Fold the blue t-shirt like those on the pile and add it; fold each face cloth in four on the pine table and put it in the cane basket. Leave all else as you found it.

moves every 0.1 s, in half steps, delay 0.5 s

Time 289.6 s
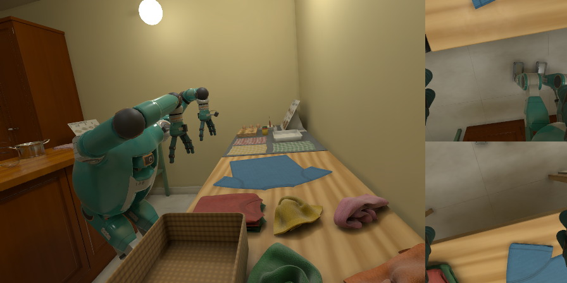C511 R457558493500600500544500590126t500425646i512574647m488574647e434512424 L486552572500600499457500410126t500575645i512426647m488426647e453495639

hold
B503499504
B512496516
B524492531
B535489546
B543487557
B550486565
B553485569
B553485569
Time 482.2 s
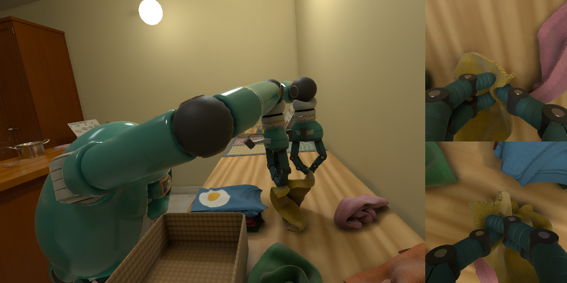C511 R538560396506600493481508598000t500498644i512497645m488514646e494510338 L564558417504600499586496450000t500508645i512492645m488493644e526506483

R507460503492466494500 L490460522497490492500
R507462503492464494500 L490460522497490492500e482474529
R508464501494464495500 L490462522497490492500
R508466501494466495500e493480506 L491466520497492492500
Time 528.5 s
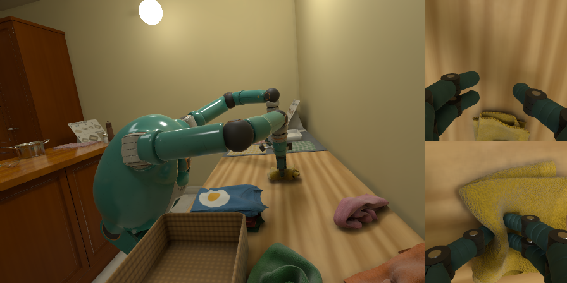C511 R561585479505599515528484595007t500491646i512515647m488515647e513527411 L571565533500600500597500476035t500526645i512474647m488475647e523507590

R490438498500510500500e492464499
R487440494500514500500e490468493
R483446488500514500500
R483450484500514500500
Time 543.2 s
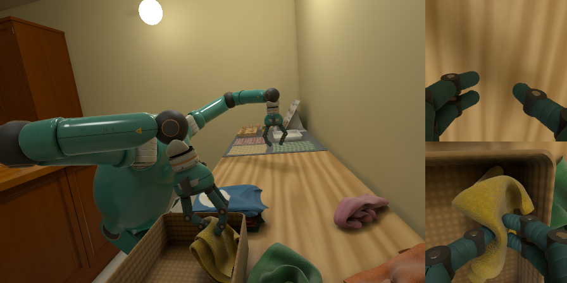C511 R489572365522597495595477478005t500492645i512514647m488515646e401512362 L571565533500600500597500476035t500526645i512474647m488475647e523507590

R495510502
R496510500501500503500
R496508500
R495508502499500502500e498506499
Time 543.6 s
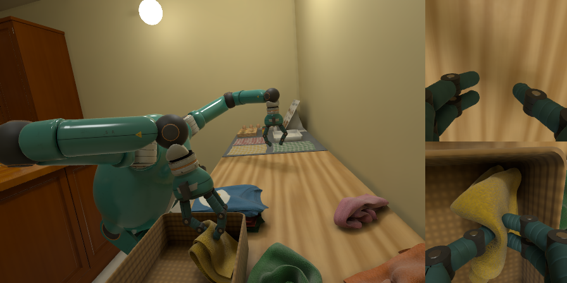C511 R488574365522598496595478477005t500492645i512514647m488515646e401512362 L571565533500600500597500476035t500526645i512474647m488475647e523507590

R495510502
R496510500501500503500
R496510500
R495510502
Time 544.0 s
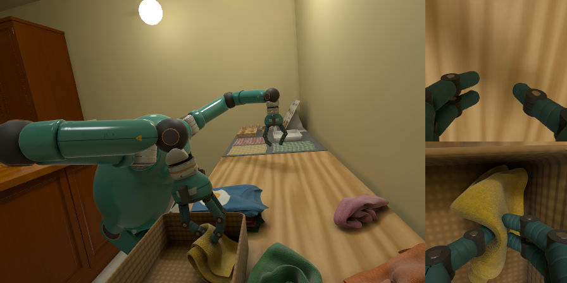C511 R486576365520598496595480477005t500492645i512513646m488515646e401511362 L571565533500600500597500476035t500526645i512474647m488475647e523507590

R493510501501502503500
R493510501
R496510500501500503500
R496510500
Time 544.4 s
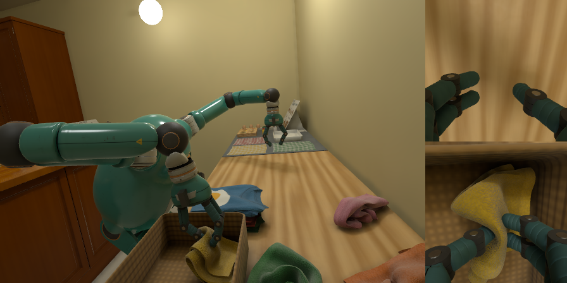C511 R485578365518598496596481478005t500492645i512513646m488515646e401512362 L571565533500600500597500476035t500526645i512474647m488475647e523507590

R495510502501500503500
R497508503
hold
hold
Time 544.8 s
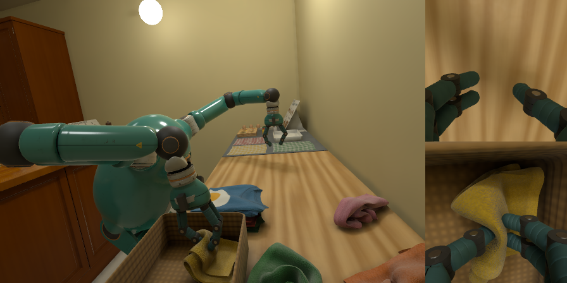C511 R484580366517599497596483477005t500492645i512513646m488515646e400512362 L571565533500600500597500476035t500526645i512474647m488475647e523507590

hold
hold
hold
hold
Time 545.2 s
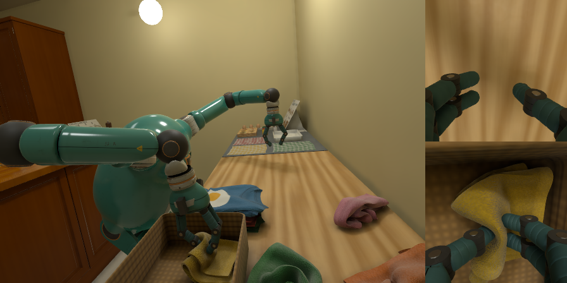C511 R483582366516599497596484477005t500492645i512513646m488515646e401512362 L571565533500600500597500476035t500526645i512474647m488475647e523507590

hold
R494506499498500504500
R485514500499500506500
R479518502500500509500
R478518501502502510500
R479516502502500510500
R481512503502500510500
R488506503501500507500
hold
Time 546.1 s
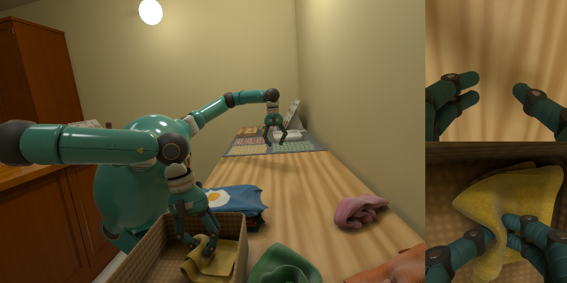C511 R480584366512599497597488477005t500491645i512513646m488514646e401511363 L571565533500600500597500476035t500526645i512474647m488475647e523507590

hold
hold
hold
R498500499t500508495i500494497m500494498
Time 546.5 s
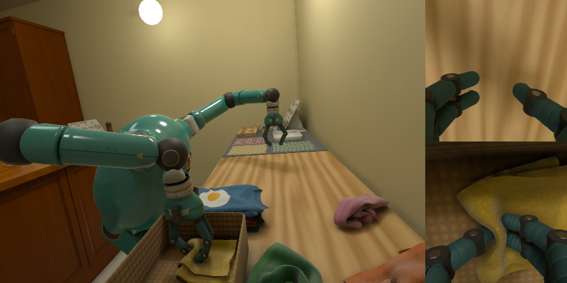C511 R476587367505600498597494477005t500491645i512513646m488514646e401511363 L571565533500600500597500476035t500526645i512474647m488475647e523507590

R496500500t500493499i500505500m500505500
R495500502t500481500i500514501m500513501
R495500502t500480500i500516500m500515500
R496498500t500483500i500515500m500514500
R496498500t500493500i500511500m500507500
R497498503t500499500i500503500m500502500
R497496503i500499500
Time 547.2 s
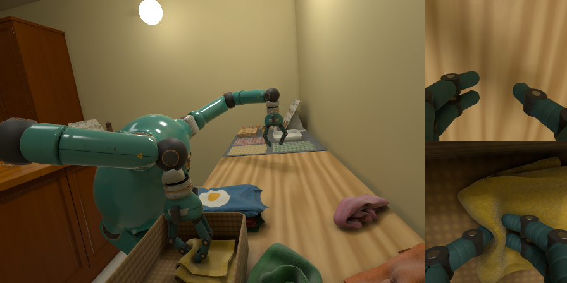C511 R475587367505600498597495477017t500484645i512518646m488518646e400510363 L571565533500600500597500476035t500526645i512474647m488475647e523507590

R496496500i500497500
R496496500
R497494501
Re496508498
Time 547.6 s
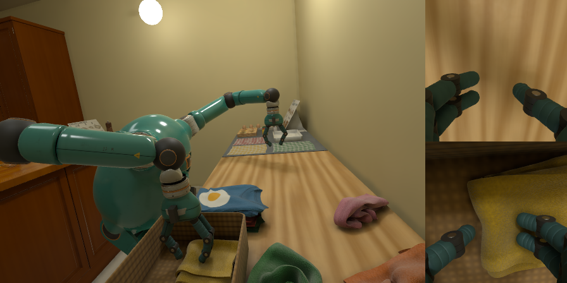C511 R475586367505600498597495477045t500469645i512532646m488530646e399510364 L571565533500600500597500476035t500526645i512474647m488475647e523507590

hold
hold
hold
R497486501
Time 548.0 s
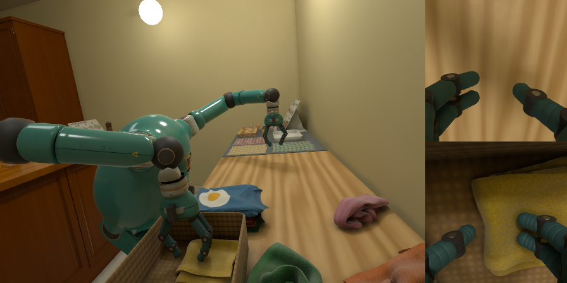C511 R474585367505600498597495477043t500470645i512529646m488530646e398510364 L571565533500600500597500476035t500526645i512474647m488475647e523507590

R496470500
R496458500
R497450501501500503500
R503444503502500505500
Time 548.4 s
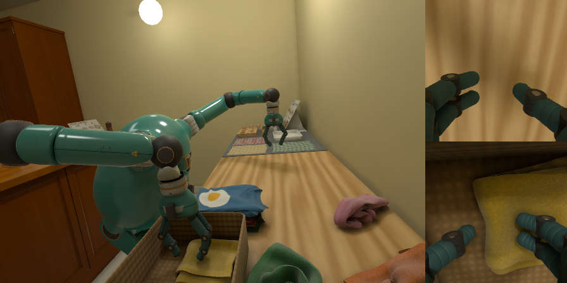C511 R474585367505600498597495477043t500470645i512529646m488530646e398511364 L571565533500600500597500476035t500526645i512474647m488475647e523507590

R509438504502500505500
R514440502502500505500e526504485
R519444502502500505500e532506482
R526450501
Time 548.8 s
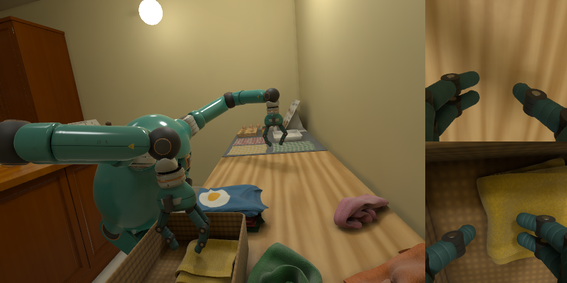C511 R473578367505600498597495477043t500470645i512529646m488530646e396511365 L571565533500600500597500476035t500526645i512474647m488475647e523507590

R536456499
R543464497
R546470496
R544476495
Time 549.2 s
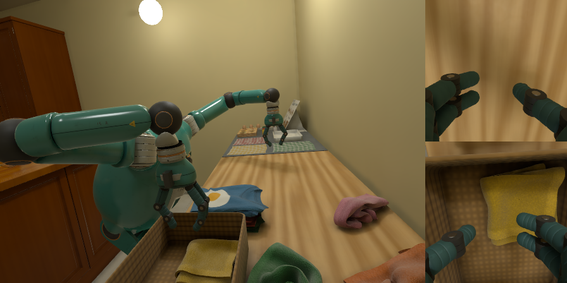C511 R475565368501600499597499477043t500470645i512529646m488530646e401511362 L571565533500600500597500476035t500526645i512474647m488475647e523507590

R537482497
R522492499
R507498499500500500500
hold
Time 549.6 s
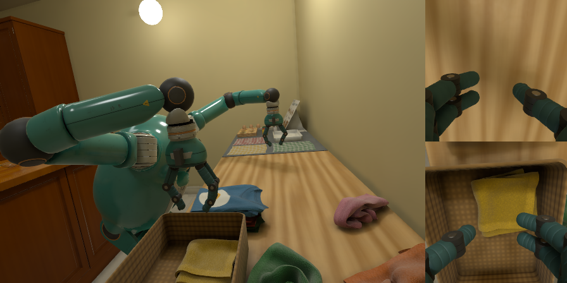C511 R484555367500600500597500477043t500470645i512529646m488530646e412511358 L571565533500600500597500476035t500526645i512474647m488475647e523507590

hold
R520500500500494500500t500504500i500496500m500497500
R542500499500488500500m500496500
R555502499500484500500m500496500
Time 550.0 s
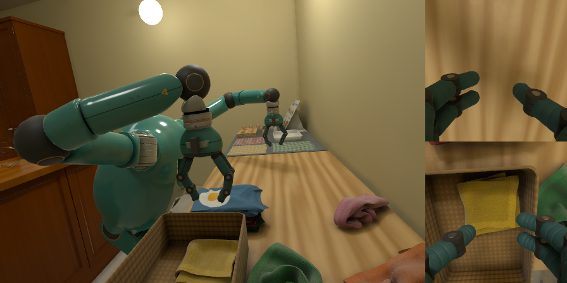C511 R490552367500600500597500477043t500470645i512529646m488530646e418511357 L571565533500600500597500476035t500526645i512474647m488475647e523507590

R562504499500482500500t500504499i500497500
R566504499500480500500t500501500i500499500
R568504500500480500500t500504499i500497499m500498499
R568508500499478497500t500499500i500501500m500499500
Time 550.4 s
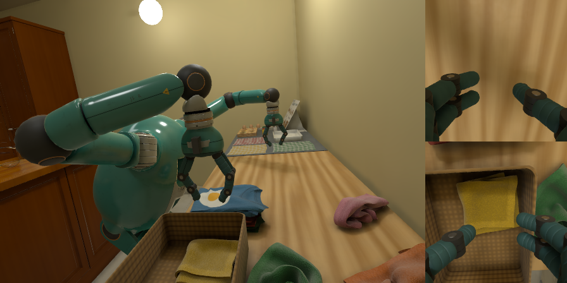C511 R493552367500600500598500480039t500471645i512527646m488529646e423511356 L571565533500600500597500476035t500526645i512474647m488475647e523507590

R565516501499476497500t500499501
R561528501498478499500t500498501i500501501m500500501e553508504
R557542499500480500500e546508505
R548550500500480500500
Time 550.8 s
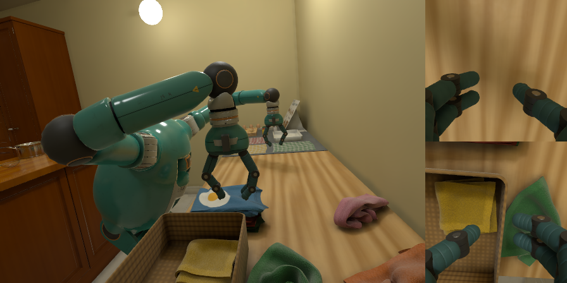C511 R509553366499600500600501496032t500475645i512524646m488525646e438513354 L571565533500600500597500476035t500526645i512474647m488475647e523507590

R541554501498482499500
R535550500499486497500
R526542501501488498500
R513524499
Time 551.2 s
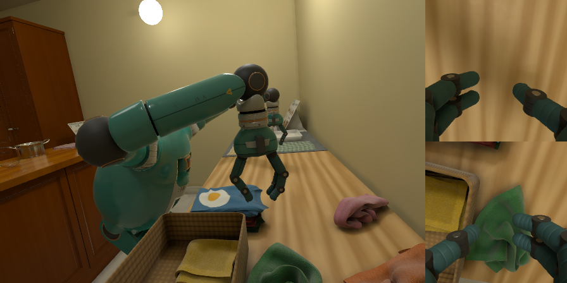C511 R521558367500600500599500511034t500474646i512525647m488525646e450515355 L571565533500600500597500476035t500526645i512474647m488475647e523507590

hold
hold
hold
R497514503t500503499i500498499m500498499
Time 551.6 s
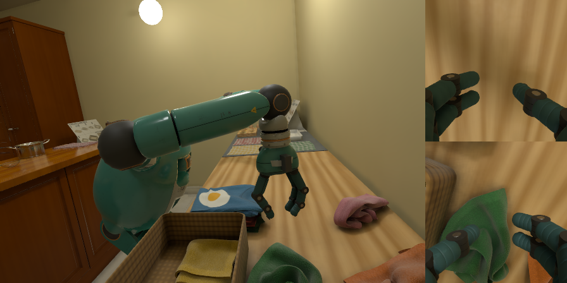C511 R529569367500600500597500523034t500474646i512525647m488525647e457519356 L571565533500600500597500476035t500526645i512474647m488475647e523507590

R493530506499500502500t500506499i500495499m500496499
R492542507498502504500t500502500i500498500m500499500
R493548506498502504500t500499501i500500501
R496552505498502504500
